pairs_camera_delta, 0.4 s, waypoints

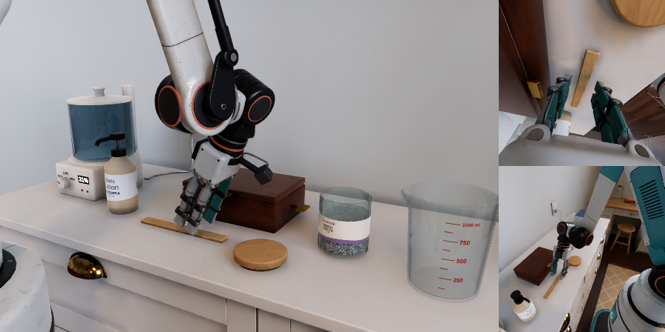R -98 91 830, -37 80 47, -49 26 -83, 48. Camera 353, 0 -96 -27

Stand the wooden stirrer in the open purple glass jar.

position x=+20 y=+13 z=-6 rotation rx=+0.4 ry=-1.1 rz=+4.2
